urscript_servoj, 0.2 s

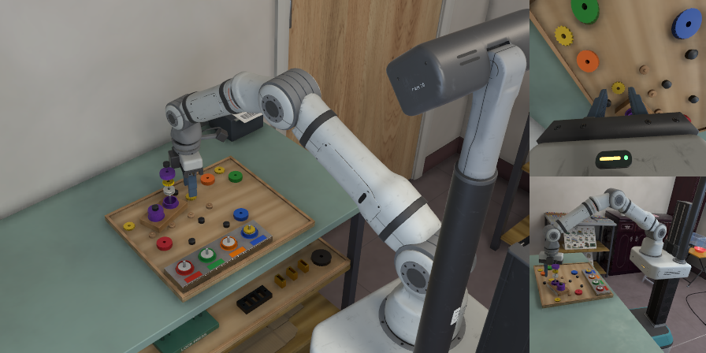R joints -11 58 67 0 55 116, 731 132 47, 0 0 -100, -97 26 0, 38. Torso joints 500. Base. Camera -476 750 1161, 64 -45 -63, -57 -82 0
servoj([-0.1944, 1.0078, 1.1738, -0.0025, 0.9579, 2.0319])
rq_move(168)
set_torso([0.500])
set_base([0.000, 0.000, 0.0000])

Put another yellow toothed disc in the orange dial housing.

servoj([-0.1935, 1.0262, 1.1764, -0.0024, 0.9362, 2.0304])
